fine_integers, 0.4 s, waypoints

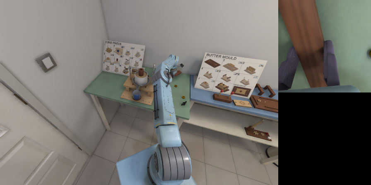R 652 -466 41, 6 -31 -95, -98 -18 0, 39. Base. Head -23 46. Camera 14 153 676, 64 -27 -72, -39 -92 0
65235,-46572,4131,22448,-18654,3579,3909,0,0,0,-4017,8013

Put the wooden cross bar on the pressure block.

65509,-41614,13887,26767,-13434,2607,2967,-7,-3,4,-4023,8012
